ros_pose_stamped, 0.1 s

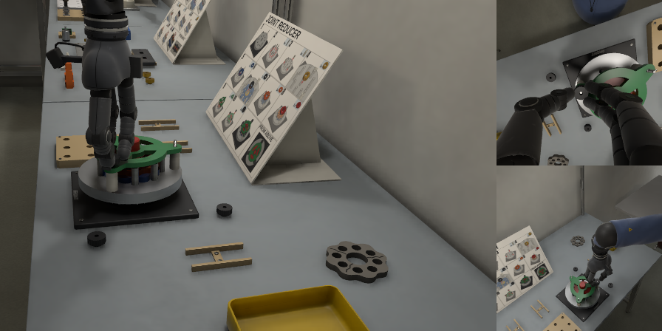R 428 -536 118, 0 0 -100, 62 78 0, 15, tips 0 -19 176, 15 19 178, -15 18 178. Base. Camera 141 -1259 450, 56 72 -41, 81 -58 8
pose: {position: {x: 0.4285, y: -0.5362, z: 0.1182}, orientation: {x: 0.328, y: 0.945, z: 0.000, w: 0.002}}
gripper: {position: 0.0153}
thumb: {thumb_x: 0.0000, thumb_y: -0.0193, thumb_z: 0.1762}
index: {index_x: 0.0152, index_y: 0.0188, index_z: 0.1779}
middle: {middle_x: -0.0152, middle_y: 0.0182, middle_z: 0.1780}
base: {forward: 0.0000, left: 0.0000, turn_left: 0.000}

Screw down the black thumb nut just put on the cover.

pose: {position: {x: 0.4279, y: -0.5353, z: 0.1190}, orientation: {x: 0.511, y: 0.860, z: 0.000, w: 0.001}}
gripper: {position: 0.0008}
thumb: {thumb_x: 0.0000, thumb_y: -0.0111, thumb_z: 0.1728}
index: {index_x: 0.0152, index_y: 0.0113, index_z: 0.1754}
middle: {middle_x: -0.0152, middle_y: 0.0112, middle_z: 0.1756}
base: {forward: 0.0000, left: 0.0001, turn_left: 0.000}
